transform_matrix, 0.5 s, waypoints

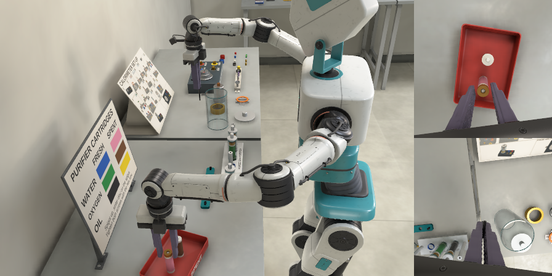R 569 -240 254, 0 0 -100, -12 -99 0, 4. L 482 496 85, 0 0 -100, -99 -13 0, 33. Base. Camera 136 1225 995, 22 -80 -55, -97 -23 -6
right matrix: 0.992 -0.124 0.000 0.569 -0.124 -0.992 -0.004 -0.240 0.000 0.004 -1.000 0.254; gripper: 0.004
left matrix: 0.129 -0.992 0.005 0.482 -0.992 -0.129 -0.002 0.496 0.003 -0.004 -1.000 0.085; gripper: 0.033
base: 0.000 0.000 0.000

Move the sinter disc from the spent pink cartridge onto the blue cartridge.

right matrix: 0.992 -0.124 0.000 0.570 -0.124 -0.992 -0.005 -0.239 0.000 0.005 -1.000 0.254; gripper: 0.000
left matrix: 0.129 -0.992 0.002 0.482 -0.992 -0.129 -0.002 0.496 0.002 -0.002 -1.000 0.090; gripper: 0.017
